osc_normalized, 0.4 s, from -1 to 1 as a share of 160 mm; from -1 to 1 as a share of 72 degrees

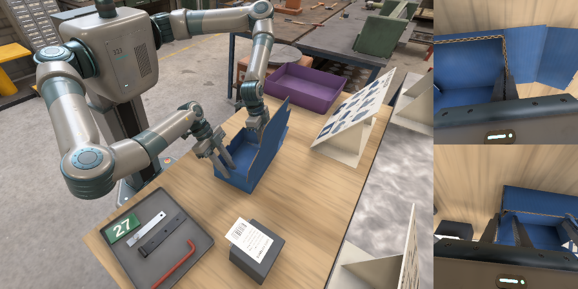R 622 -69 57, 59 6 -81, -4 100 5, 35. L 661 155 24, 33 2 -94, -7 100 0, 2. Base. Camera 866 -519 694, -40 59 -70, 83 55 -1

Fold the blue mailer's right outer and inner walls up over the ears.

[0.001, -0.063, -0.055, 0.001, 0.002, -0.001, 0.71, 0.000, 0.003, -0.001, 0.000, 0.000, 0.000, 1.00, 0.000, 0.000, 0.000]
